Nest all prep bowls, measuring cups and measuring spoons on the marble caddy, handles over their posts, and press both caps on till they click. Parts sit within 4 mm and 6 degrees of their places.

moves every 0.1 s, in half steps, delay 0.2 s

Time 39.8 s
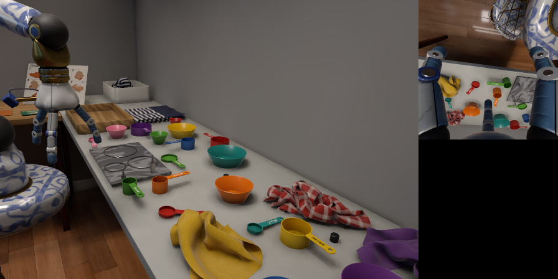C519 R416561418501600500483500598142t500418647i571541647m429541647e342483448

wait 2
R500502500e503490499
Re504480501
Re507474500
Re507470500
Re510464499
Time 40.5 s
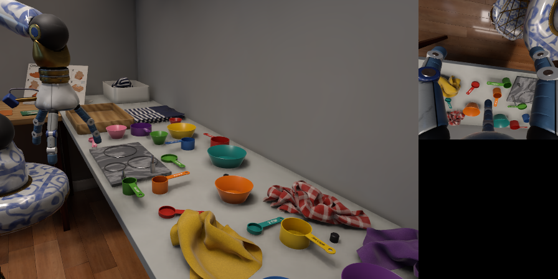C519 R416561418501600500483500598142t500418647i571541647m429541647e343481448

Re512462501
Re512462501
Re513464499
R500498500e510468499
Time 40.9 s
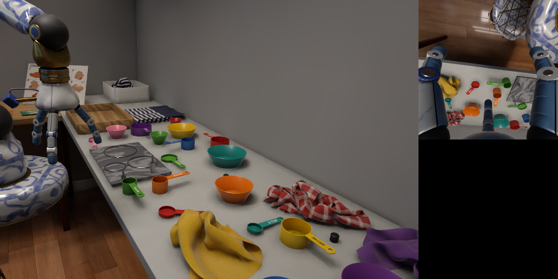C519 R416561418500600500483500598142t500418647i571541647m429541647e345473448

Re507476500
hold
R500498500e503492499
hold
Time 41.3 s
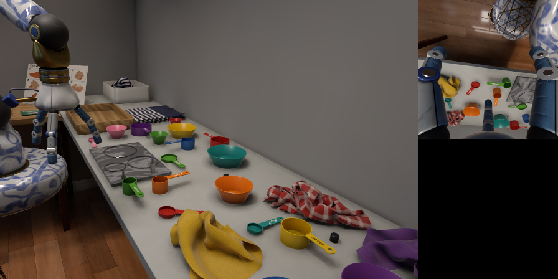C519 R416561418500600500483500598142t500418647i571541647m429541647e348466448

hold
hold
hold
Rt500499500
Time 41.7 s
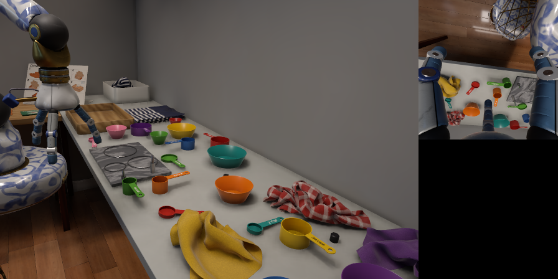C519 R416561418501600500483500598142t500418647i571541647m429541647e348465448

Rt500494497i506503497m494503497
Rt500484490i514508491m486508491
Rt500478484i521512485m479512485
Rt500479483i520512484m480512484
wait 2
